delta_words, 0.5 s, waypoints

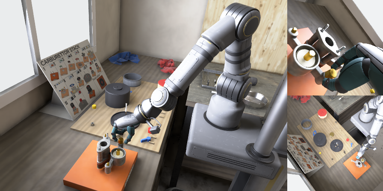R -33 495 549, -10 99 2, -99 -10 9, 12, tips 13 22 104, 13 57 105, 5 37 62. Base. Camera 1430, 4 49 87, 100 -9 0

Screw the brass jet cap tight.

R left 1 up 1 near 1 tipaway 0 close 12t500508499i500492499m500500500 B500500500
